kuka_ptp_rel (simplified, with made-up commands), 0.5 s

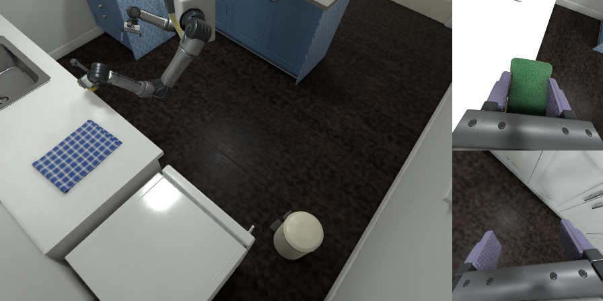R joints -16 9 20 135 50 -95 103, 332 -273 842, 44 49 -75, 90 -27 35, 94. L joints 37 6 -2 99 41 -97 145, 620 158 1004, 47 -58 -67, -80 -60 -5, 52. Torso joints 410. Base. Camera 424 1322 2051, -23 -43 -87, -91 41 4

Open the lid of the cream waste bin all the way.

R: PTP_REL {A1 13.75, A2 -1.15, A3 -14.03, A4 -6.88, A5 -8.82, A6 -4.38, A7 5.02}
L: PTP_REL {A1 -11.99, A2 1.15, A3 -1.06, A4 18.40, A5 -0.79, A6 -4.75, A7 4.37}
L: GRIP(50.0)
